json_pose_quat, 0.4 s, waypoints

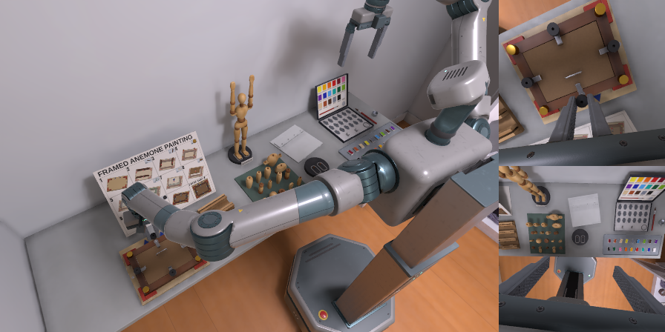R 442 -22 601, 0 0 -100, 0 -100 0, 128. L 386 815 89, 0 0 -100, 11 99 0, 22. Base. Camera -229 780 1132, 56 -33 -76, -46 -89 5
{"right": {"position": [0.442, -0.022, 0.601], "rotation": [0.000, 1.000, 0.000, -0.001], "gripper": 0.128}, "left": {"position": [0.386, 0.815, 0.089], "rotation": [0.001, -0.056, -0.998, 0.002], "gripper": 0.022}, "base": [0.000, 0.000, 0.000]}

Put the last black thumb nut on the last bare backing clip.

{"left": {"position": [0.390, 0.815, 0.057], "rotation": [0.001, -0.056, -0.998, 0.001], "gripper": 0.000}}
